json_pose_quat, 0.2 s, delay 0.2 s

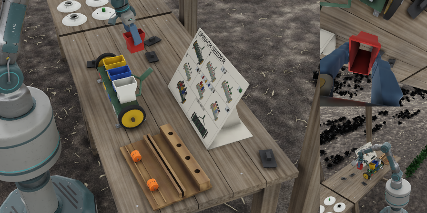R 591 -111 173, 21 -5 -98, 25 97 0, 49. Base. Camera -400 -1503 1196, 48 60 -64, 75 -66 -5
{"arm": {"position": [0.591, -0.111, 0.173], "rotation": [0.109, 0.124, 0.986, -0.012], "gripper": 0.049}, "base": [0.000, 0.000, 0.000]}

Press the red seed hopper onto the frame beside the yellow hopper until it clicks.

{"arm": {"position": [0.498, -0.111, 0.200], "rotation": [0.103, 0.168, 0.980, -0.014], "gripper": 0.039}}
